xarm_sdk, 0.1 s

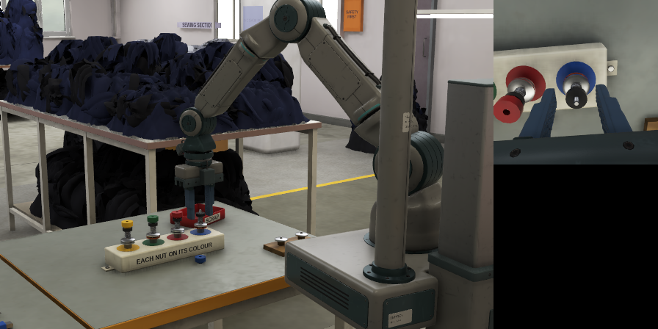R 521 250 911, -1 -1 -100, 18 -98 1, 42. Base. Camera -987 896 1373, 87 -45 -21, -46 -89 0
arm.set_servo_cartesian([521.2, 249.5, 910.6, 179.6, 0.4, 10.5])
arm.set_gripper_position(322)
base.move(0.0, 0.0, 0.0)

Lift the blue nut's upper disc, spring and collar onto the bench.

arm.set_servo_cartesian([521.3, 249.7, 892.5, 179.6, 0.3, 10.6])
